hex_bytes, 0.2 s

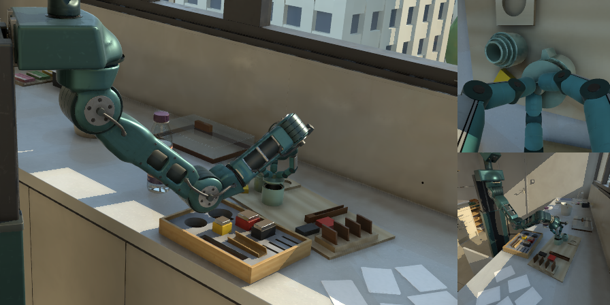R 170 697 1752, -4 89 45, 8 45 -89, 7, tips 0 -7 149, 13 7 150, -12 7 150. Base. Camera 1663, 2 35 94, 100 -7 0

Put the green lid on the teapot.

7FD81983C800800800FFF800800800800800800800800800800800800
